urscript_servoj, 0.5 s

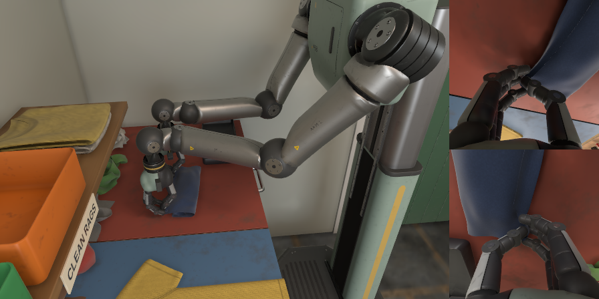R joints 21 -4 -15 80 8 -101 -5, 576 -122 822, 0 0 -100, 98 22 0, 0, tips 0 -3 141, 23 0 143, 0 14 147, -23 1 143. L joints 31 -9 -27 65 47 -98 -6, 597 65 824, 0 0 -100, -97 -23 -1, 0, tips 0 3 143, 23 0 143, 0 -13 147, -23 0 143. Torso joints 812. Base. Camera 444 830 1511, -5 -84 -54, -100 7 -3
servoj([0.3750, -0.0680, -0.2538, 1.3892, 0.1316, -1.7674, -0.0891]) # right
rq_move(255) # right
set_thumb([0.000, -0.003, 0.141]) # right
set_index([0.023, 0.000, 0.143]) # right
set_middle([0.000, 0.014, 0.147]) # right
set_ring([-0.023, 0.001, 0.143]) # right
servoj([0.5372, -0.1540, -0.4668, 1.1308, 0.8176, -1.7175, -0.1027]) # left
rq_move(255) # left
set_thumb([0.000, 0.003, 0.143]) # left
set_index([0.023, 0.000, 0.143]) # left
set_middle([0.000, -0.013, 0.147]) # left
set_ring([-0.023, 0.000, 0.143]) # left
set_torso([0.812])
set_base([0.000, 0.000, 0.0000])

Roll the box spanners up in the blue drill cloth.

servoj([0.3895, -0.0715, -0.2499, 1.3688, 0.1301, -1.7618, -0.0908]) # right
set_thumb([0.000, -0.011, 0.145]) # right
set_index([0.023, 0.010, 0.146]) # right
set_middle([0.000, 0.009, 0.146]) # right
set_ring([-0.023, 0.010, 0.146]) # right
servoj([0.5457, -0.1586, -0.4546, 1.1158, 0.8106, -1.7099, -0.1051]) # left
set_thumb([0.000, 0.009, 0.145]) # left
set_index([0.023, -0.009, 0.146]) # left
set_middle([0.000, -0.009, 0.146]) # left
set_ring([-0.023, -0.008, 0.146]) # left
set_base([0.000, 0.000, 0.0001])
